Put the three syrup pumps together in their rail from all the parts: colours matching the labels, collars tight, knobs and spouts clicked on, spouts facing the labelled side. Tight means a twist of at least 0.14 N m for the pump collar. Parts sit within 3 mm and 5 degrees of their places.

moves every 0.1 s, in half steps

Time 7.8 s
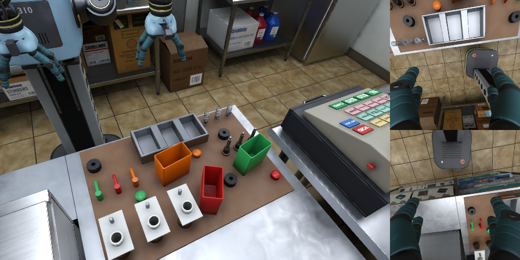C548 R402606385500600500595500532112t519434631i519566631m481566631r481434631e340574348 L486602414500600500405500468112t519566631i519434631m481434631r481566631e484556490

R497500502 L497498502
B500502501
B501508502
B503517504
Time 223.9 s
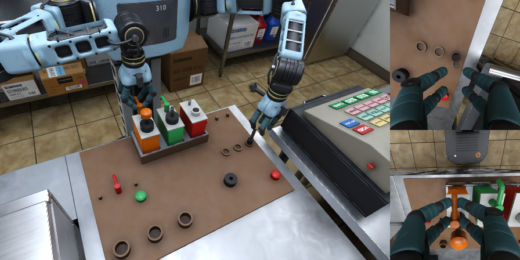C548 R470624387499600498590502544005t518489629i519510629m481514630r481485630e399578362 L572643386499600500574500567024t518520631i519480631m481480631r481520631e583569460

R503514520 L500556504
R502512513500502500500 L500558504
R500510509 L498554504t500495500i500506500m500506500r500495500
R498510504 L498542504m500510500
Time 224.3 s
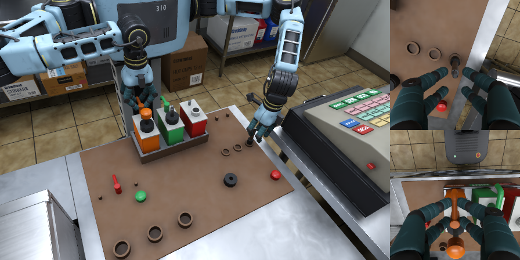C548 R471626389499600498590502543005t518489629i519510629m481514630r481485630e401579362 L572653386500600501574500567019t518518631i519483631m481482631r481518631e583572458

R496508503 L499530502t500495500i500506500m500505500r500495500
R497508501 L499516502498500499500t500495500i500506500m500505500r500495500
R499510502 Lt500495500m500503500r500495500
R499514502 Lt500494498i500511496m500511496r500490496
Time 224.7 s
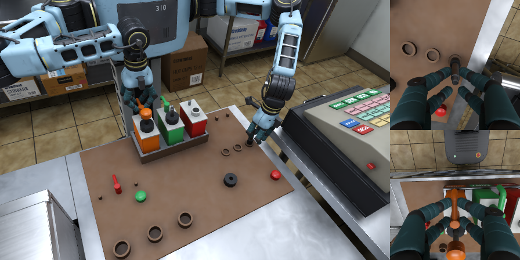C548 R471628389499600498590502543005t518489629i519510629m481514630r481485630e401580362 L572656386500600500574500567009t518513631i519488632m481489631r481512631e583574457

R499518502 Lt500486493i500523488m500522489r500479489
R497518501 Lt500482490i500529482m500526484r500474484
R497516501 Lt500485492i500525485m500518489r500482489
R497514501 L497496501t500485493i500525486m500518490r500482490
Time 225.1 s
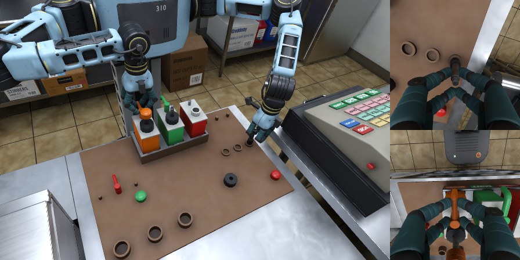C548 R471631389499600498590502543005t518489629i519510629m481514630r481485630e401581362 L572656386500600500574500567006t518511630i519490631m481496628r481506628e583574457

R499510502 L497492501t500484492i500526485m500519488r500481489
R499508502 L499482502t500482492i500528484m500521487r500479488
R499508502 L499470502
L499464502
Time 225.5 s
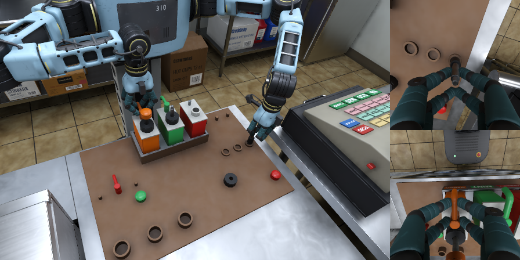C548 R471632389499600497590502543004t518489629i519510629m481514630r481486630e401582362 L572653386500600500574500567006t518511630i519490631m481496628r481506628e583573458

L497464501
R497502501r500519491 L497474501t500483492i500527485m500520488r500480489
R497498501
R497494501 L500494500t500484493i500525486m500519489r500482490
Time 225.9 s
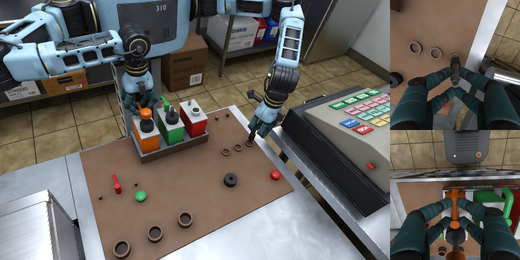C548 R471632389499600498590502543004t518489629i519510629m481514630r481486630e401582362 L572649386500600500574500567006t518511630i519489631m481496628r481506629e583571459

R499492502
R499492502 Lt500485493i500524487m500518490r500483490
Lt500486493m500517490
Lt500486494i500523488m500517491r500484491
Lm500516491
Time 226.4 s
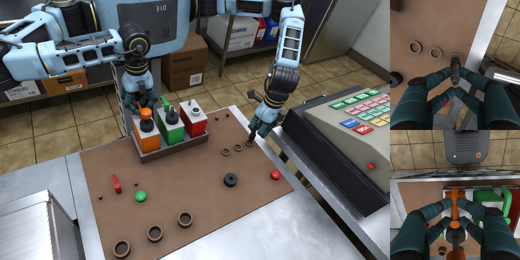C548 R471631389499600498590502543004t518489629i519510629m481514630r481486630e401581362 L572649386500600500574500567006t518511630i519489631m481495629r481506629e583571459

hold
hold
R497500501 L480486503500506500500t500487494i500522488r500485492
R496502503t500505498i500491496m500485494r500515494 L457470505500512500500
R496504503t500502499i500497499m500495498r500505498 L428446508500522500500
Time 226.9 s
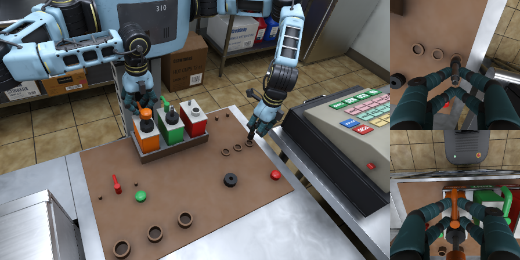C548 R471632389499600498590502543005t518489629i519510629m481514630r481486630e400581362 L570647386500600500576500565006t518511630i519489631m481495629r481506629e583570459

R496504503t500499500i500501500m500501500r500499500 L405430509500528500500
Rt500497500i500503500m500503500r500497500 L391420511501534503500
Rt500495500i500505500m500505500r500495500 L384418510501536503500e478458477
Rt500492501i500509501m500507500r500493500 L383418509503538504500
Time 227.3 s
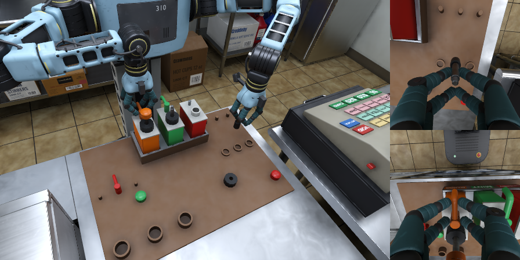C548 R471632389499600498590502543011t518486629i519513629m481517630r481482630e400582362 L553635388500600500586501550006t518511630i519489631m481495629r481506629e581565458

R499496502i500508501m500505500r500496500 L382418511501538503500
R499476502i500506501 L384420512501538503500
R501450498500502500500t500496501i500506501m500503501r500498501 L387424513501536503500
R505418491500506500500 L404440511501528503500
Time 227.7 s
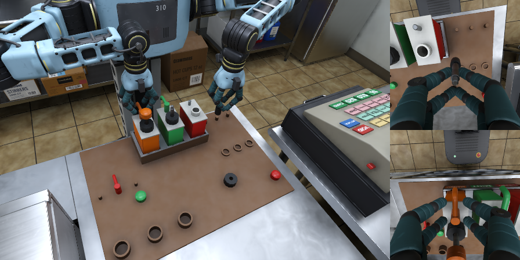C548 R471630389499600498590502543025t518479630i519520630m481522631r481478631e401580362 L535622389499600500595501532006t518511630i519489631m481495629r481506629e576557452

R510396480500512500500t500495500i500505500m500504500r500496500 L426458509501520503500
R519404460500514500500i500503500 L454478506
R529428441500516500500t500496500i500504500m500504500r500495500e515468501
R538472418500518500500
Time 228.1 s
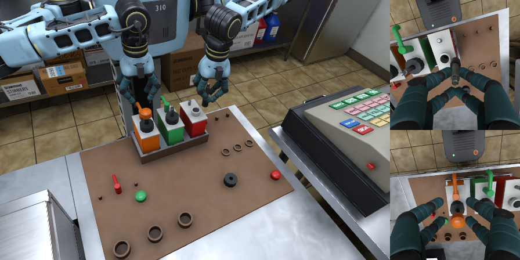C548 R473614384499600498593502537035t518474631i519525631m481526631r481475631e403574362 L523616390499600500598501522006t518511630i519489631m481495629r481506629e572555449

R544508401500520500500t500496500i500504500m500504500r500496500
R542536389498520499500t500497500 L499498502
R532552382499520497500
R519560377499520497500
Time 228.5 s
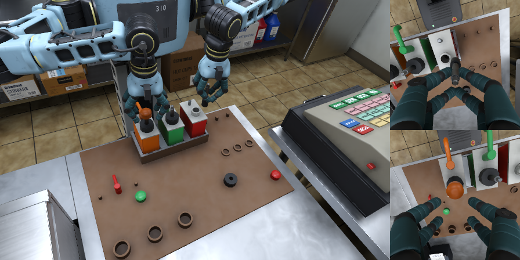C548 R481617364499600500597501525043t518470631i519529631m481530631r481471631e406576361 L523616390498600501598502522006t518511630i519489631m481495629r481506629e572555449

R504562376498520499500e504524497
R489564375496522498500e501520498
R478566378496522498500
R473578387496522498500
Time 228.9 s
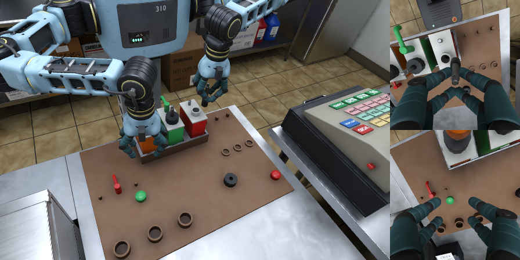C548 R480628343499600500599501512043t518470631i519529631m481530631r481470631e407580361 L523616390498600501598502522006t518511630i519489631m481495629r481506629e572555449

R474592403498522499500
R478610425498520499500
R484618449498520499500
R490606472497516501500
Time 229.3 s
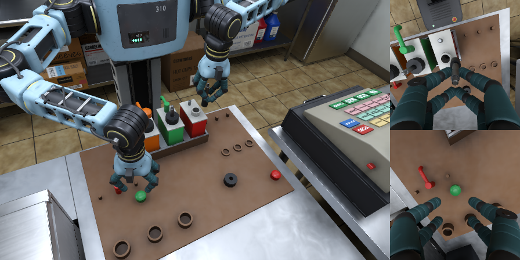C548 R477645328500600501600500500043t518470631i519529631m481530631r481470631e408587361 L523616390498600501598502522006t518511630i519489631m481495629r481506629e572555449

R495584488
R496550498496506498500
R499524502
R499508502498502499500
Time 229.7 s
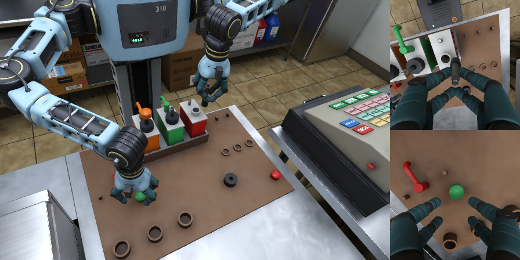C548 R476656326500600500600500495043t518470631i519529631m481530631r481470631e408592361 L523616390498600501598502522006t518511630i519489631m481495629r481506629e572555449

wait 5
L501498503
hold
hold
hold
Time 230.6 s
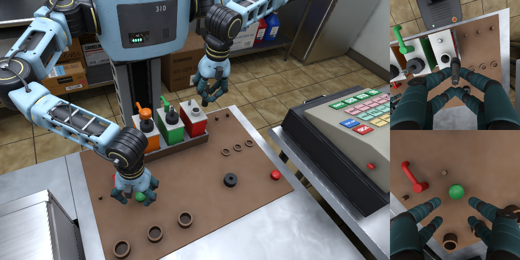C548 R476656326500600500600500495043t518470631i519529631m481530631r481470631e408592361 L523615390498600501598502522006t518511630i519489631m481495629r481506629e572555449

R501508503 L490502502
R503520504e506500501 L480506499
R503532504 L472510497
R503538504 L471512496
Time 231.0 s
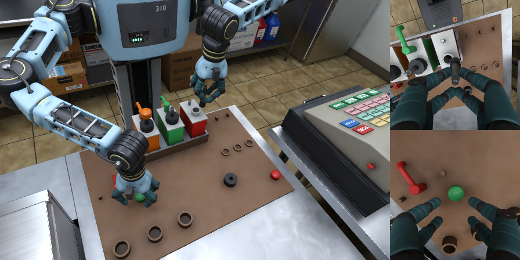C548 R477659326500600500600500495043t518470631i519529631m481530631r481470631e409592361 L521616389498600501598502522006t518511630i519489631m481495629r481506629e571555447

R502540505 L472512497499500497500
R500536504t500506500i500495500m500494500r500506500 L479508498
R500528504t500502500i500497500m500496500r500504500 L487506500
R501520503498498499500t500511497i500482495m500482495r500518495 L495504502
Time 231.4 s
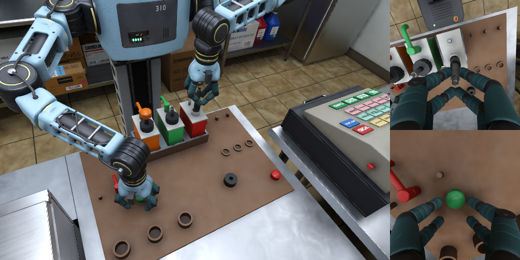C548 R477666327500600500600500495037t518473631i519527631m481527631r481474631e410595361 L517618388499600500598501522006t518511630i519489631m481495629r481506629e569554444

Rt500505500i500496500m500495500r500505500
Ri500497501m500497501r500503501
R499500502t500504499i500493499m500495499r500505499
Rt500515495i500476491m500478491r500522491 L499500502
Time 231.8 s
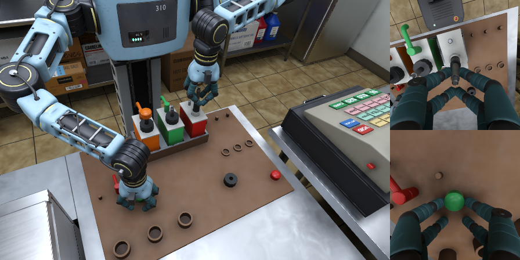C548 R477667327500600500600500496028t518477631i519521631m481519630r481481630e410596361 L517619389499600500598501522006t518511630i519489631m481495629r481506629e569554444

Rt500524489i500464480m500466480r500534480
Rt500525489i500463478m500471482r500529482
R499498502t500525489i500463479m500479487r500521487
R499494502t500523491i500465482m500482490r500518490
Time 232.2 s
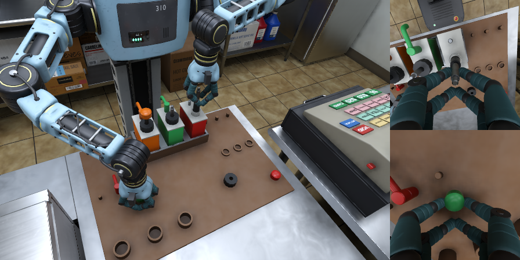C548 R477667327500600500600500496025t518479629i519520630m481505625r481495625e410596361 L516619388499600500598501522006t518511630i519489631m481495629r481506629e569555444

R499482502t500522492i500466483m500483491r500517491
R501470503t500521492i500468484m500484491r500516491
R501462503t500519493i500469485m500486492r500514492
R501464503t500518494i500471487m500488494r500512494
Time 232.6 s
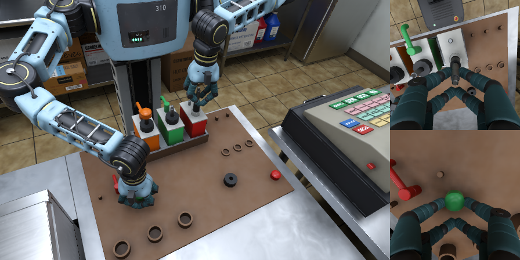C548 R477663327500600500600500496025t518479630i519520630m481506626r481495626e409594361 L516619388499600500598501522006t518511630i519489631m481495629r481506629e569555444

R499474502t500517495i500473488m500489495r500511495
R499486502t500516495i500474489m500490495r500510495
Ri500475489m500491495r500509495
Rt500514496i500477491m500493497r500507497
Rt500513496i500479492m500494497r500506497
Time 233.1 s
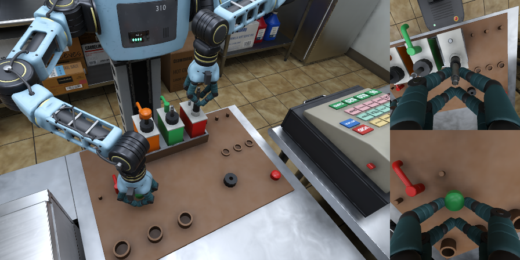C548 R477660326500600500600500495025t518478630i519520630m481506626r481494627e409593361 L516619388499600500598501522006t518511630i519489631m481495629r481506629e569555444

Rm500495498r500505498
Rt500511496i500481493m500497498r500503498 L501500503
Rt500511497i500482494m500497499 L500502504501500503500
Rm500497499r500502499 L500506504
Ri500481493r500503498
Rm500496498 L501506503
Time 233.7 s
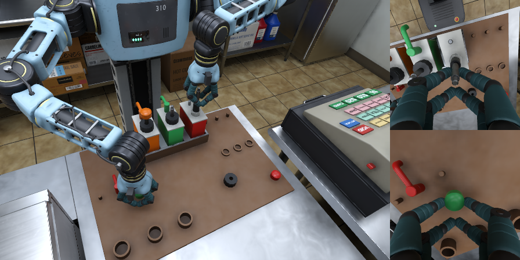C548 R477660326500600500600500495026t518478630i519520631m481507627r481494627e409593361 L516620389498600501598502522006t518511630i519489631m481495629r481506629e569555444

L499506502
L499508502
L499508502
L501506503
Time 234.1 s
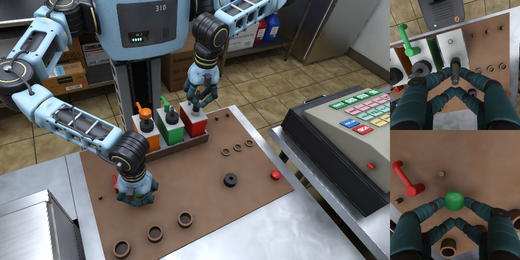C548 R477660326500600500600500496026t518478630i519520631m481506627r481493626e409593361 L516621389498600501598502522006t518511630i519489631m481495629r481506629e569556444

hold
hold
hold
L499512502
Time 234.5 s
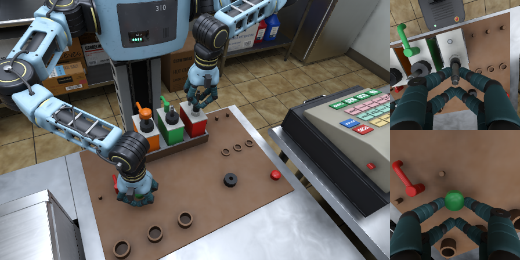C548 R477660326500600500600500496026t518478630i519520631m481506627r481493626e409593361 L517622389498600501598502522006t518511630i519489631m481495629r481506629e569556444

L499522502
L498532504
L501536503
L499534502
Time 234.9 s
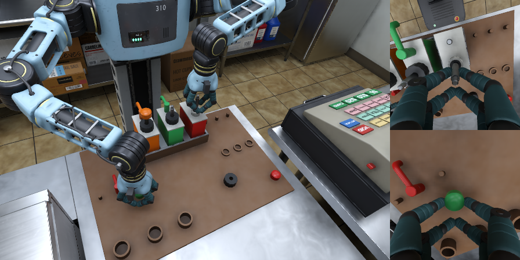C548 R477660326500600500600500495026t518478630i519520631m481506627r481493626e409593361 L517627389498600501598502522006t518511630i519489631m481495629r481506629e570558443

L499532502t500490496i500517492m500512494r500488494
Lt500497499i500506498m500504498r500496498
Lt500501500i500499500m500499500r500501500
Lt500503500i500497500m500497500r500503500
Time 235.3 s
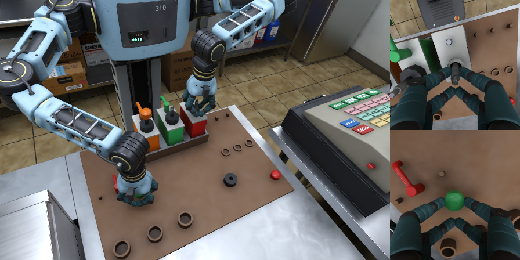C548 R477660327500600500600500496026t518478630i519520631m481506627r481493626e409593361 L516630389498600501598502522009t518513631i519488631m481494629r481508629e570559442

Lt500505500i500495500m500495500r500505500
L501500503t500506500i500493500m500491501r500507501
L501498503t500503501i500495500m500491502r500508502
L503488495m500493502e494490499
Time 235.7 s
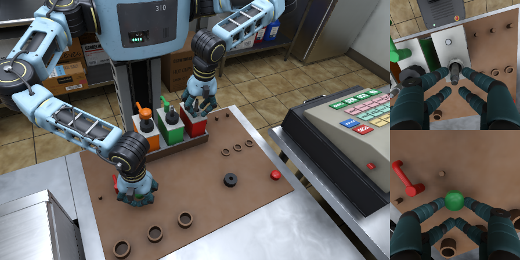C548 R477660326500600500600500496026t518478630i519520631m481506627r481493626e409593361 L516630389498600501598502522021t518518631i519482631m481485630r481515630e570559442

R502496505 L504482484m500495501r500504501e488492492
R507484517500496500500 L510490460498504499500
R515466532500492500500 L515508436498508499500t500503499i500498500m500496500r500504500
R524444553500484500500 L521532412498512499500
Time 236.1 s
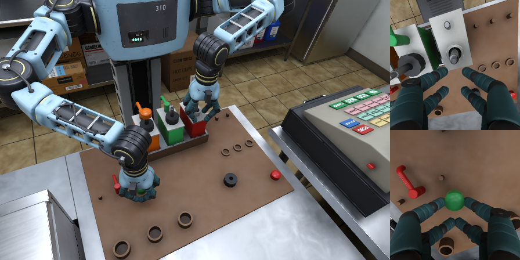C548 R478657330500600500600500498026t518478630i519520631m481506627r481493626e409592361 L518630381498600501598502519023t518519631i519480631m481481631r481519631e567559440

R533426571500476500500 L528548398498514499500t500505500i500496500m500495500r500505500
R537414585500472500500e506464497 L540558397498518499500
R541408591500470500500 L555564402498518499500t500504500i500495500m500495500r500505500
R542406592502468501500 L572566413496518498500t500503500
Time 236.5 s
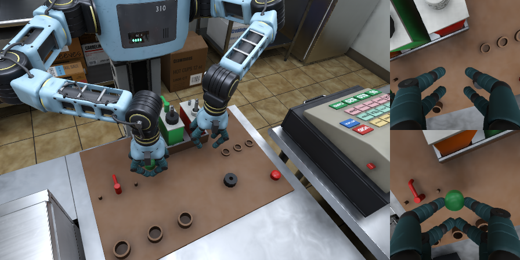C548 R485643343501600499599500515026t518478630i519520631m481506627r481493626e409587360 L526640363498600502600502509032t518524631i519476631m481476631r481524631e561568430

R543404595502468501500 L585566423496518498500t500504500i500495500m500495500r500505500
R543406595502468501500 L593564433496518498500
R543406595502468501500 L592562444496518498500
R542410592502470501500 L578556459496514498500t500501500m500499500
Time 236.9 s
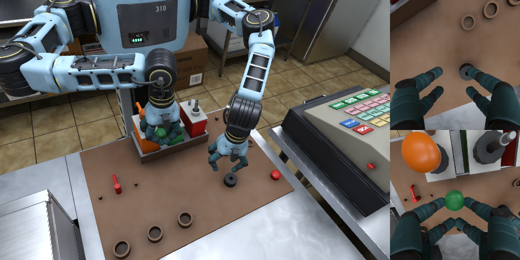C548 R492627359501600499594500533026t518478630i519520631m481506627r481493626e415581360 L541651351498600502600502498039t519527631i519472631m481472631r481528631e556579425

R540414588502472501500e554458505 L557546473496510498500
R535430577502478501500 L532528487
R525450560502484501500 L513514496
R516474538
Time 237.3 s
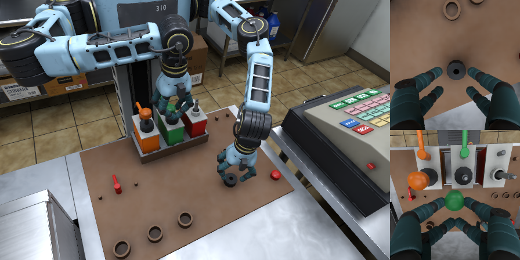C548 R498615371500600499590500544026t518478630i519520631m481506627r481493626e423575361 L546656348499600501600501495040t518528631i519472631m481472631r481528631e553584423

R506488519
R501496507500498500500 L499498502498500499500
L499498502
hold
hold
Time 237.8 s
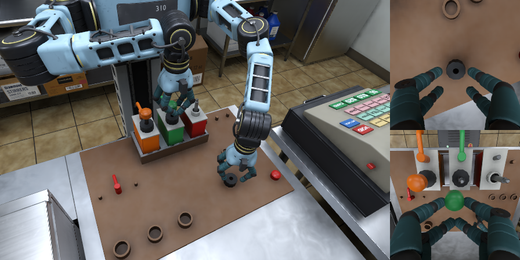C548 R498615372500600499589500546026t518478630i519520631m481506627r481493626e424574361 L546656348499600500600501495040t519528631i519472631m481472631r481528631e553584423

R499504511 L500508504
R500506522 L502520505
R500510531 L502532505499500497500
R499512536 L502538505
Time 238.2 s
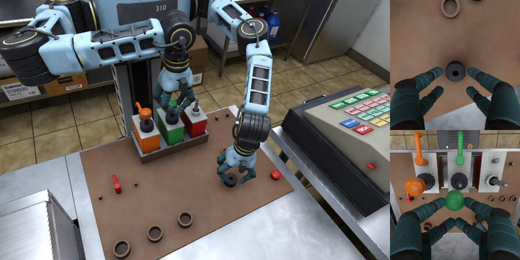C548 R499616375500600499589500545026t518478630i519520631m481506627r481493626e425574361 L547659348499600500600501495040t519528631i519472631m481472631r481528631e553585423

R499510533 L502538505
R500508527 L500536504t500494500i500506500m500506500r500494500
R501508516 L500528504t500490500m500510500r500490500
R500508509 L498520504t500495500m500505500r500495500
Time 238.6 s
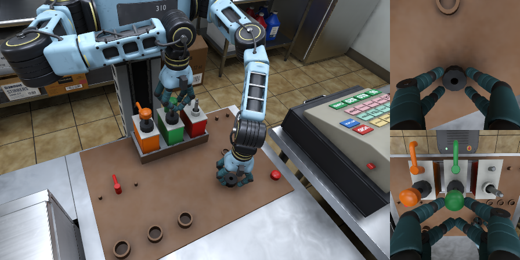C548 R499618379500600499589500545026t518478630i519520631m481506627r481493626e426575361 L547665349500600500600500495031t518523631i519476631m481476631r481523631e552589422

R498508504 Lt500495500i500506500m500505500r500495500
R499508502 L499504502t500499500i500501500m500501500r500499500
R499510502 Lt500489496i500516494m500517494r500484494
R499510502 Lt500479491i500530485m500531485r500471486
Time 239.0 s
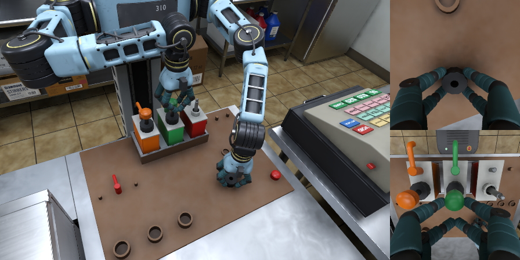C548 R499619380500600499589500545026t518478630i519520631m481506627r481493626e425576361 L547666349500600500600500495024t519519631i519479631m481480631r481519630e552590422

R499510502 Lt500476488i500536480m500535480r500466481
R499510502 L498498504t500483492i500527487m500526487r500475488
R499510502 L498496504t499486495i500522491m500522491r500480491
R499510502 L498492504t499487495
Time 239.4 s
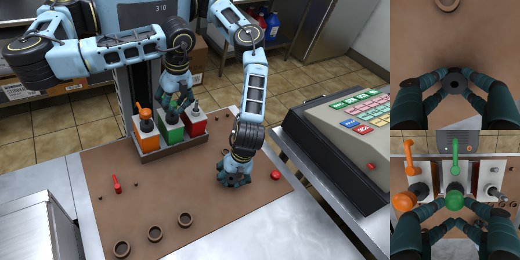C548 R499621379500600499589500546026t518478630i519520631m481506627r481493626e425577361 L547667348500600500600500495020t519517630i519481630m481482630r481517630e552590422

R499508502 L498482504i500523490m500522490r500479491
R499508502 L498470504
R499508502 L501464503
L501464503
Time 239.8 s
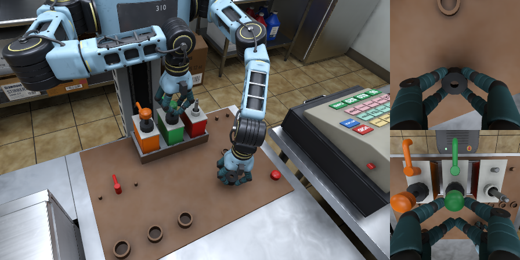C548 R499622379500600500589500545026t518478630i519520630m481506627r481493626e425577361 L547663349500600500600500495020t519517630i519481630m481482630r481517630e553587423

R499500502i499480492r500504498 L501474503
R499494502
R499486502
R499480502
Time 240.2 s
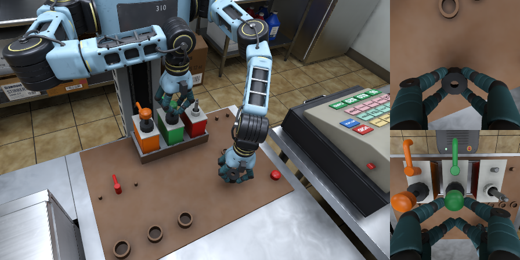C548 R499621379500600500589500545026t518478631i519520630m481506627r481494626e425577361 L547660349500600500600500495020t519517630i519481630m481482630r481517630e554586423

R498478504i499480492
R498480504i499480492 Lt499487495i500522490r500480491
hold
hold
